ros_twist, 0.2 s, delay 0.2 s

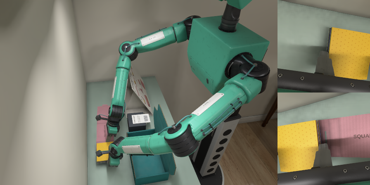R 661 -31 51, 33 18 -93, -8 -97 -22, 0. L 682 112 52, 27 -25 -93, -20 -96 20, 0. Base. Camera 743 778 1114, -24 -72 -65, -95 30 2

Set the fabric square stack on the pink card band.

right_twist: {linear: {x: -0.021, y: -0.223, z: 0.000}, angular: {x: 0.00, y: 0.00, z: -0.06}}
right_gripper: {position: 0.000}
left_twist: {linear: {x: -0.016, y: -0.224, z: 0.001}, angular: {x: -0.02, y: 0.00, z: -0.03}}
left_gripper: {position: 0.000}
cmd_vel: {linear: {x: 0.000, y: 0.000}, angular: {z: 0.00}}
